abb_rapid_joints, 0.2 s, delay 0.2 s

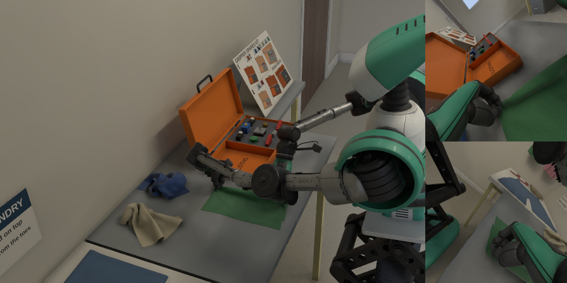R joints 49 52 -67 118 80 -58 -38, 352 -60 825, 0 0 -100, -3 100 0, 0, tips 16 46 122, 22 54 125, 4 49 123, -10 43 56, -22 42 51. L joints 68 -5 -46 31 72 -71 -71, 595 -55 822, 0 -1 -100, -2 100 -1, 0, tips 17 -44 122, 23 -56 125, 6 -51 123, -10 -43 56, -22 -42 51. Torso joints 261. Base. Camera -38 1185 1838, 39 -76 -51, -90 -42 -6
T_ROB_R: MoveAbsJ [49.2,52.4,-66.9,118.3,80.3,-57.8,-37.5], vmax, fine, tool0;
T_ROB_R: g_MoveTo 0.0;
T_ROB_R: Set_thumb [15.5,46.1,122.1];
T_ROB_R: Set_index [22.2,53.8,125.1];
T_ROB_R: Set_middle [4.4,49.2,122.7];
T_ROB_R: Set_ring [-9.8,42.9,55.8];
T_ROB_R: Set_little [-21.9,41.8,50.9];
T_ROB_L: MoveAbsJ [68.4,-4.7,-45.6,30.6,72.4,-70.7,-70.8], vmax, fine, tool0;
T_ROB_L: g_MoveTo 0.0;
T_ROB_L: Set_thumb [16.6,-44.2,122.4];
T_ROB_L: Set_index [23.4,-56.4,124.7];
T_ROB_L: Set_middle [6.4,-50.5,122.9];
T_ROB_L: Set_ring [-10.1,-42.8,55.6];
T_ROB_L: Set_little [-22.0,-42.0,50.8];
Set_torso [260.7];
Set_base [0.0,0.0,0.0];

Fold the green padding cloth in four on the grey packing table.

T_ROB_R: MoveAbsJ [48.8,54.7,-66.2,118.5,82.3,-57.6,-39.8], vmax, fine, tool0;
T_ROB_R: Set_thumb [20.5,76.0,104.5];
T_ROB_R: Set_index [19.5,35.8,116.1];
T_ROB_R: Set_middle [5.1,36.8,115.5];
T_ROB_R: Set_ring [-9.9,43.2,55.7];
T_ROB_R: Set_little [-21.6,41.8,50.9];
T_ROB_L: MoveAbsJ [70.6,-6.9,-48.4,25.9,75.6,-68.9,-72.0], vmax, fine, tool0;
T_ROB_L: g_MoveTo 0.4;
T_ROB_L: Set_thumb [20.2,-74.9,105.0];
T_ROB_L: Set_index [19.9,-38.3,116.5];
T_ROB_L: Set_middle [4.7,-37.9,115.7];
T_ROB_L: Set_ring [-10.3,-43.0,55.3];
T_ROB_L: Set_little [-21.6,-42.0,50.8];
Set_torso [259.9];
Set_base [-0.1,0.0,0.0];
